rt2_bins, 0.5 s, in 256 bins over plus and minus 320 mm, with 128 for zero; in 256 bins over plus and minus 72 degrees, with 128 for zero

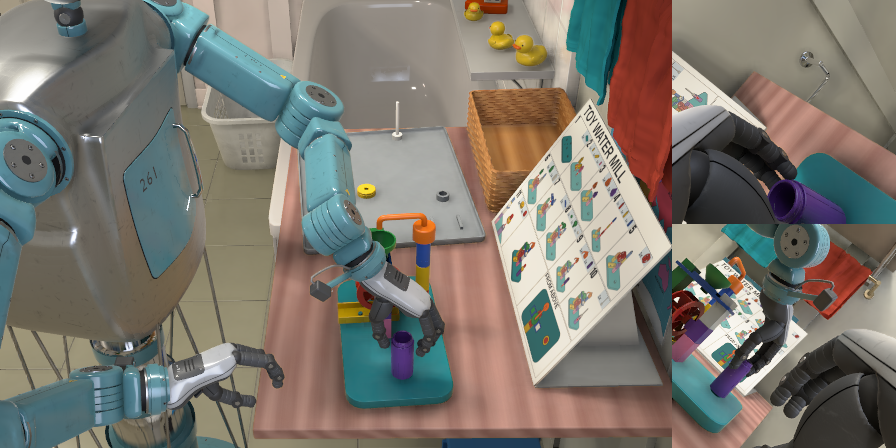R 310 -205 98, 60 30 -74, 66 34 67, 36, tips 15 21 125, 21 72 125, 5 73 126. L 497 -78 86, -1 -1 -100, -100 4 1, 40, tips 15 -20 124, 21 -74 125, 4 -74 125. Base. Camera 578 -925 930, -16 79 -59, 98 18 -4

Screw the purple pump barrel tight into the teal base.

0 128 128 128 128 128 128 159 128 128 128 128 128 128 128 128 128 128 128 128 128 127 197 149 128 128 128 128 128 128 128 128 128 128 128 128
